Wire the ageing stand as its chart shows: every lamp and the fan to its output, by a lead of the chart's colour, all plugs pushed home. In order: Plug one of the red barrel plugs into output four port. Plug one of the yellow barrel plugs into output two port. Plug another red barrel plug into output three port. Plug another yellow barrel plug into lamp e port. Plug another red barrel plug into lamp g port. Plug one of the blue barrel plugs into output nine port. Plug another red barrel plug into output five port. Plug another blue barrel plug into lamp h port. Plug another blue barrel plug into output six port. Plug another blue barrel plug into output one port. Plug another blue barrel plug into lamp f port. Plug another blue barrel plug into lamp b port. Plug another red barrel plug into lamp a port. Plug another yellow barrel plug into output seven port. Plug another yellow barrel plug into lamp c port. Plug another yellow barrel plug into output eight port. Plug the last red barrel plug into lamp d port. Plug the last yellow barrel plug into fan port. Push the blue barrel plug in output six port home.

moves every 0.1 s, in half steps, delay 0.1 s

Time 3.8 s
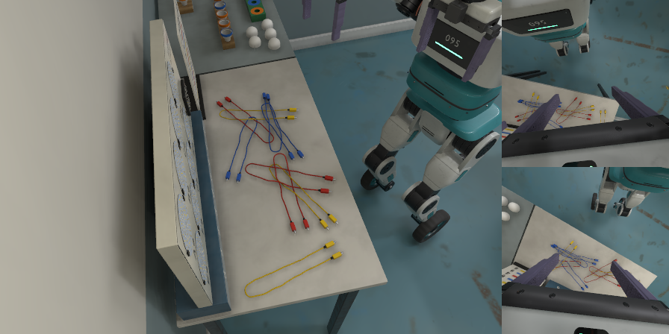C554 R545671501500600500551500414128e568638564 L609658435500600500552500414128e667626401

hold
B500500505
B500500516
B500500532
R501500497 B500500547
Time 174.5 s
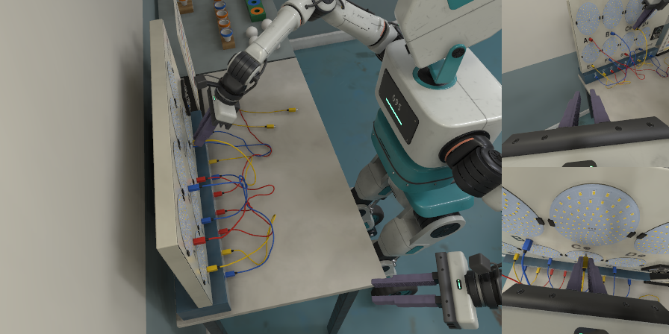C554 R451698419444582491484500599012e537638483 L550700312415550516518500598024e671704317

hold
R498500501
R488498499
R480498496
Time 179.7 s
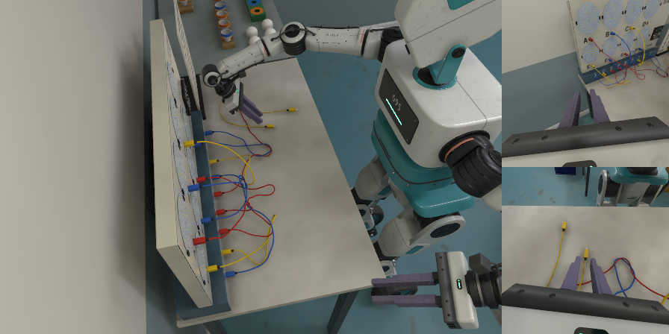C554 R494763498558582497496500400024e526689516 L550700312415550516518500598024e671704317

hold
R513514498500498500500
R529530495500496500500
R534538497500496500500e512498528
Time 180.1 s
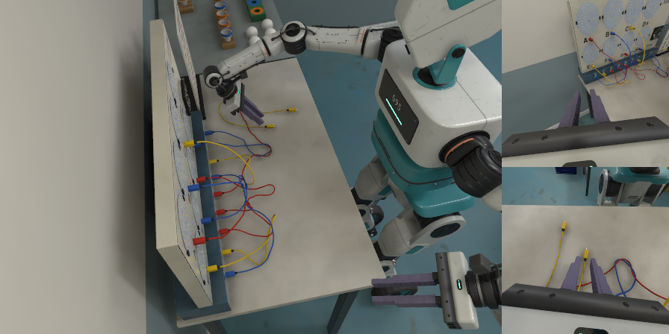C554 R496765498557582498497500400024e526689517 L550700312415550516518500598024e671704317

R532536497e509500522
R525526496500498500500e510508520
R517520498e506506513
R509512500
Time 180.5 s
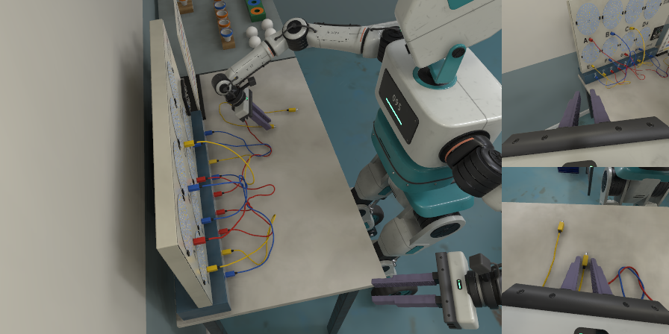C554 R502772497557582500499500400024e529690522 L550700312415550516518500598024e671704317

hold
hold
R500498500500500500476
hold
R500500500
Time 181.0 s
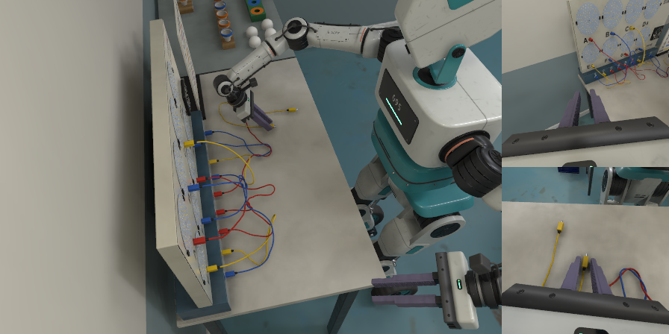C554 R503772497557582500499500400024e529690523 L550700312415550516518500598024e671704317

hold
hold
hold
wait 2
R500484500500502500500
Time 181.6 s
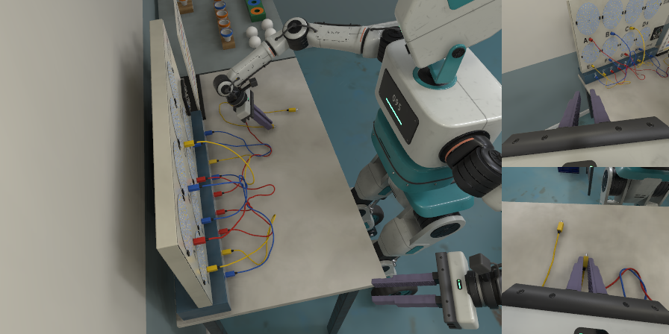C554 R503772497557582500499500400012e529690523 L550700312415550516518500598024e671704317

R500462500500508500500
R499434498499524503500
R496414497499542503500
R493416495499558503500
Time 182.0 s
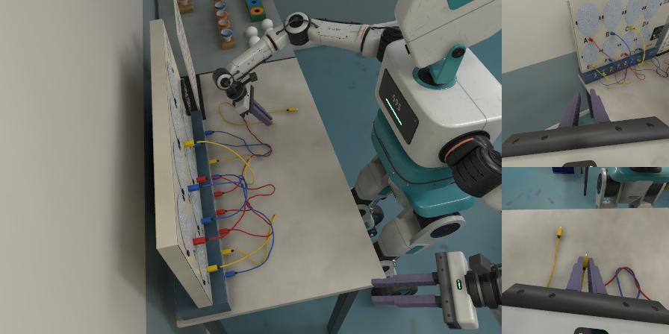C554 R502762497555583493486500401012e533683530 L550700312415550516518500598024e671704317

R488430488501570502500
R484442481501574502500
R480450478501574502500e545474549
R476458474501574502500
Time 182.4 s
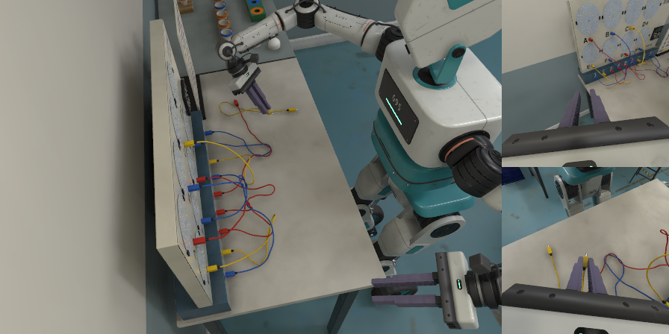C554 R500747494542584467438500421012e542678543 L550700312415550516518500598024e671704317

R471462470503574501500
R466470468503574501500
R463476467501576502500
R461486466500576500500
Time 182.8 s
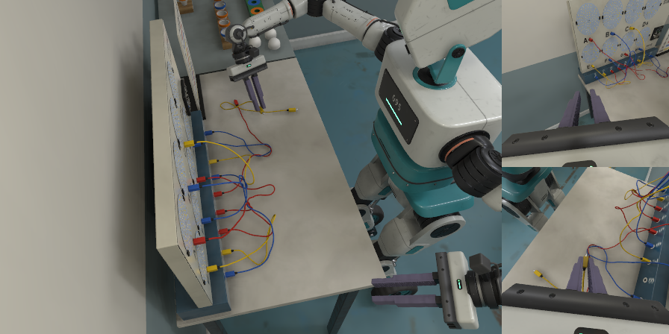C554 R494740488521586453408500460012e549676549 L550700312415550516518500598024e671704317

R458492465498574501500
R454502467498574501500e520492513
R453510468498576501500
R452518470498576501500
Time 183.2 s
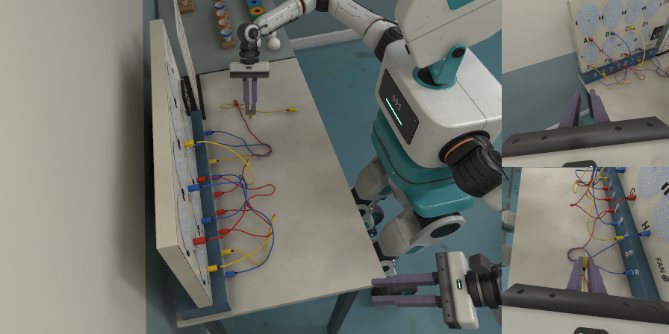C554 R483739479488586450403500523012e555674553 L550700312415550516518500598024e671704317

R453524472496574502500
R454530476496570502500
R457532481497566504500
R454540485499566503500e455504464
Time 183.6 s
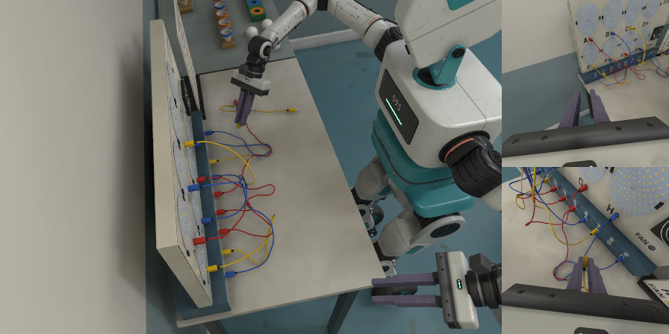C554 R474743474465584460425500566012e553673551 L550700312415550515518500598024e671704317

R449550487499568503500e444524454
R441560489498564505500
R431566492498556505500
R439558494500540504500
